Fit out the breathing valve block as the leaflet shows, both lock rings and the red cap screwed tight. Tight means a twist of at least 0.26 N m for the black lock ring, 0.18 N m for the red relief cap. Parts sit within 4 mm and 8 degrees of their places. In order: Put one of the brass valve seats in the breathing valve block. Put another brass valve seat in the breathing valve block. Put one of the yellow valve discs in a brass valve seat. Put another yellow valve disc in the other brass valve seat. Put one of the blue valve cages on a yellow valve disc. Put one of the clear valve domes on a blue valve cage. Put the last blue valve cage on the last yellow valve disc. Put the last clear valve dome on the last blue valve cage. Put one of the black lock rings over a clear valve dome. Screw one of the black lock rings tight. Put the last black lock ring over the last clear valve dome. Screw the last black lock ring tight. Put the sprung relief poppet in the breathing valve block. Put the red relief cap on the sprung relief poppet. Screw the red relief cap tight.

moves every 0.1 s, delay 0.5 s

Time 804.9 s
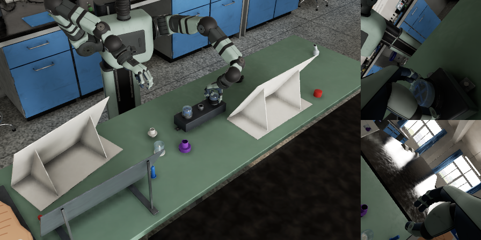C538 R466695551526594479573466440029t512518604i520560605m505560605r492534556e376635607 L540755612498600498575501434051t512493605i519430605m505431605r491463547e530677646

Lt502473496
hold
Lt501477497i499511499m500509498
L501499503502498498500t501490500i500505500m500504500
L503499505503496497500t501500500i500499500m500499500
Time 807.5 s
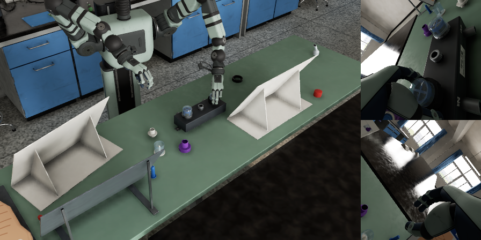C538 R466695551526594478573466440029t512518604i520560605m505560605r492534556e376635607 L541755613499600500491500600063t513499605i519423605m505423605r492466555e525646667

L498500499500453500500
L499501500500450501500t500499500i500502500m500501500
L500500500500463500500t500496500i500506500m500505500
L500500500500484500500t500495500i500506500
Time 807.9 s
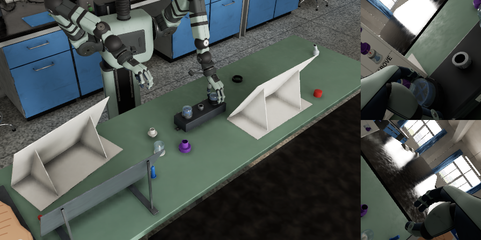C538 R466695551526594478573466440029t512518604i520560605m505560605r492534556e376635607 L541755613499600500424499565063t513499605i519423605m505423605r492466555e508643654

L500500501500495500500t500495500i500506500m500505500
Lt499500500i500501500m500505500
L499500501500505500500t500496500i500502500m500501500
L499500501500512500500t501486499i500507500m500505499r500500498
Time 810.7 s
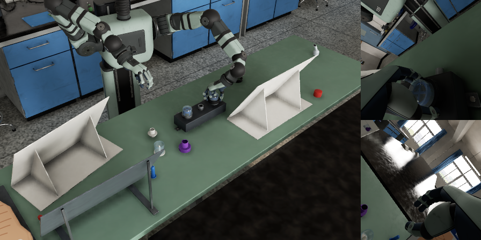C538 R466695551526594479573466440029t512518604i520560605m505560605r492534556e376635607 L541755612499600499592500460051t512492604i520429605m505429605r492463547e532674648

hold
hold
hold
L499500501500500500500
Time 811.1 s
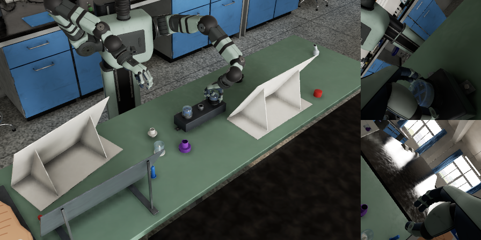C538 R466695551526594479573466440029t512518604i520560605m505560605r492534556e376635607 L541755612499600500580501440051t511492604i520429605m505429605r492463547e531676646

hold
hold
Lt504480498i499512499m499510498
hold
L499499501500500500500
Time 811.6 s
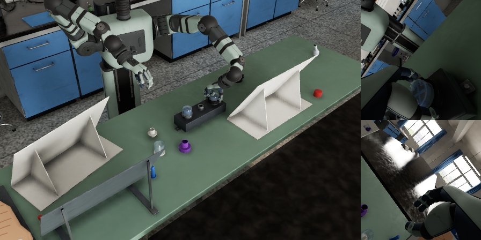C538 R466695551526594479572466440029t512518604i520560605m505560605r492534556e376635607 L541755612498600499580501440051t511493604i520429605m506429605r492463547e531676647

hold
hold
hold
L501499502501498499500t502487499i499508499m500506499
L501499502501496498500t500497500i500502500m500501500
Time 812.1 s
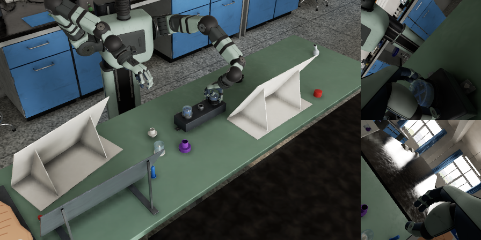C538 R466695551526594479573466440029t512518604i520560605m505560605r492534556e376635607 L540755612498600499580501440051t512493605i520429605m505430605r492463547e531676647

L501499501501497498500t500501500i500499500m500499500
L500499501501497499500t501501500
L500499501500488500500t501501500
L500499501500476500500t501501500i500499500m500500499
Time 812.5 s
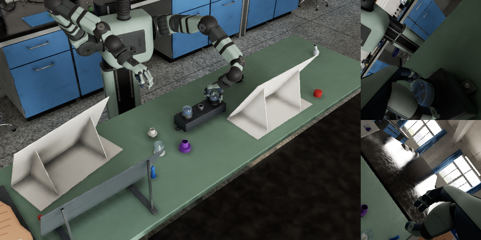C538 R466695551526594479573466440029t512518604i520560605m505560605r492534556e376635607 L540755612498600499580501440051t513493605i520429605m505429605r492463547e531676647

L499499501500463500500t501504500i500497500m500497500
L499499500500453500500i500495500m500496500r500501503
L499499500500449501500t500503500i500497500r500502505
L499499501499449501500t500501500r500502506
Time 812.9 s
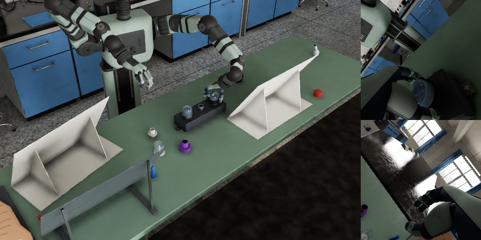C538 R466695551526594479572466440029t512518604i520560605m505560605r492534556e376635607 L541755612500600501584500445055t512495604i520427605m505427605r492463547e531675647

L499498501500449500500m501500500r500501505
L499498500500448500500r500501503
L499499500500448500500
L499499500500449500500r500500501
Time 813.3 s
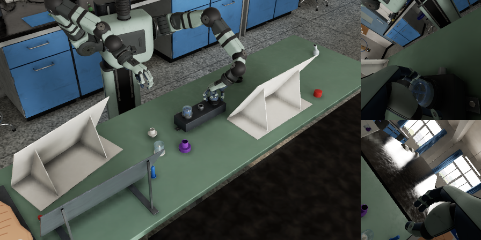C538 R466695551526594479573466440029t512518604i520560605m505560605r492534556e376635607 L541755612500600501600500503062t513498604i520423605m505423605r492464549e534669654

L499499500500449500500
L499499500499449500500
L499499500499450500500
L499499500500451500500e473486483
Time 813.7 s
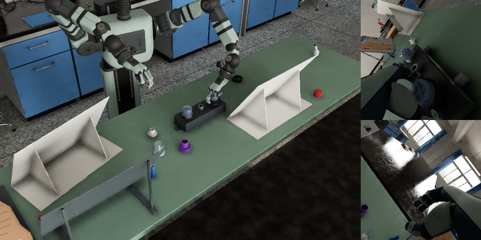C538 R466695551526594479573466440029t512518604i520560605m505560605r492534556e376635607 L541755612499600501567500574063t513499604i520423605m506423605r492466554e534657664

L499499500500453500500e477491482
L499499500500456500500e475496476
L499499500500457500500
L499500499500455500500
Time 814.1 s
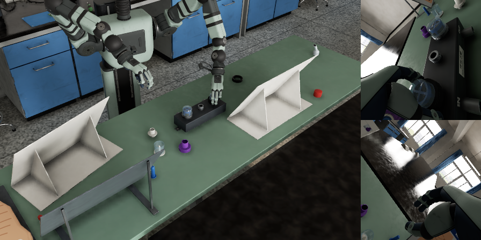C538 R466695551526594478573466440029t512518604i520560605m505560605r492534556e376635606 L541755612499600500494500600063t513499604i520423605m506423605r492466555e528648669

L499500499500453500500
L499500500500451501500
L499500500500455501500t500497500i500503500m500502500
L499500500500473500500t500495500i500506500m500505500
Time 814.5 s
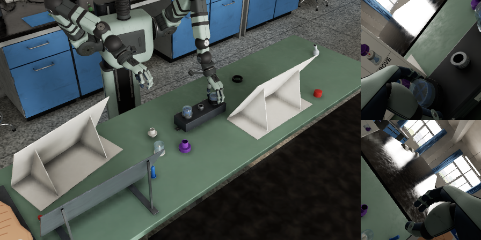C538 R466695551526594478573466440029t512518604i520560605m505560605r492534556e376635606 L541755613499600500431500573063t513499604i520423605m506423605r492466555e517643662

L500500501500490500500t500495500
L500500502501497500500t500495500i500505500m500505500
L500500501501501500500t500499500i500501500m500505500
L499500501500507500500t500498500i500501500m500501500
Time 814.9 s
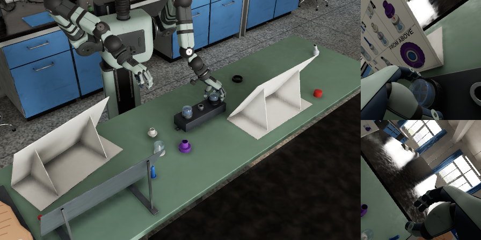C538 R466695550526594479572466440029t512518604i520560605m505560605r492534556e376635606 L541755612500600500400500509063t513498604i520423605m506423605r492466555e501646647

L499500501499517500500t500488499i499506500m499505499r500500499
L500500501500535500500t500478498i499511500m499509499r500500497
L500499501500547500500t500475497i499514499m500512498
L500499501499548500500i499513499r500500498
